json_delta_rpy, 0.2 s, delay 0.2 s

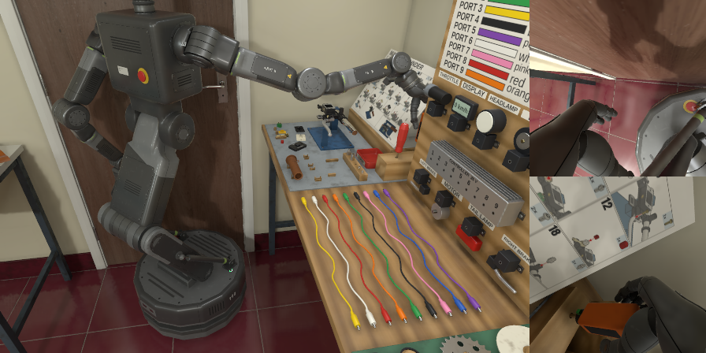R 434 -798 1012, -36 -34 -87, 69 -73 0, 61, tips 15 9 125, 21 85 126, 4 85 125, -12 86 122, -28 88 109. L -70 257 531, -11 -55 -83, 5 -84 54, 96, tips 15 12 123, 21 -106 124, 4 -106 125, -13 -107 122, -28 -104 102. Base. Camera -747 -974 1484, 69 49 -54, 58 -82 0

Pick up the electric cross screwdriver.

{"right": {"position": {"x": -0.3, "y": 1.0, "z": 0.9}}}
